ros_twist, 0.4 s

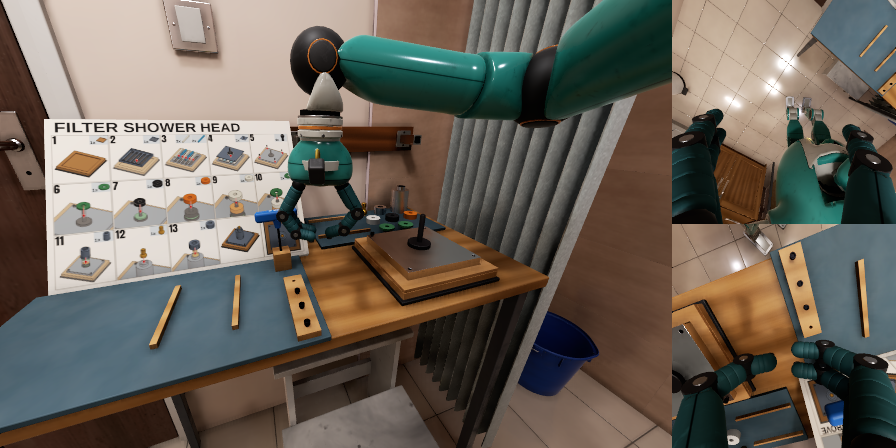R 398 -327 90, 1 2 -100, 75 66 2, 14, tips 0 -16 129, 12 15 131, -12 15 130. L 342 184 389, 0 0 -100, 0 -100 0, 126, tips 0 75 145, 12 -74 147, -12 -74 147. Base. Head -52 22. Camera 165 -73 252, 58 -73 -37, -78 -62 0

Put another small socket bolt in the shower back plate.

right_twist: {linear: {x: 0.006, y: 0.093, z: -0.059}, angular: {x: -0.01, y: 0.00, z: 0.58}}
right_gripper: {position: 0.014}
right_thumb: {thumb_x: 0.000, thumb_y: 0.000, thumb_z: 0.000}
right_index: {index_x: 0.000, index_y: 0.000, index_z: 0.000}
right_middle: {middle_x: 0.000, middle_y: 0.000, middle_z: 0.000}
left_twist: {linear: {x: 0.000, y: 0.000, z: 0.000}, angular: {x: 0.00, y: 0.00, z: 0.00}}
left_gripper: {position: 0.126}
left_thumb: {thumb_x: 0.000, thumb_y: 0.000, thumb_z: 0.000}
left_index: {index_x: 0.000, index_y: 0.000, index_z: 0.000}
left_middle: {middle_x: 0.000, middle_y: 0.000, middle_z: 0.000}
cmd_vel: {linear: {x: 0.000, y: 0.000}, angular: {z: 0.000}}
head: {pan: 0.00, tilt: 0.00}
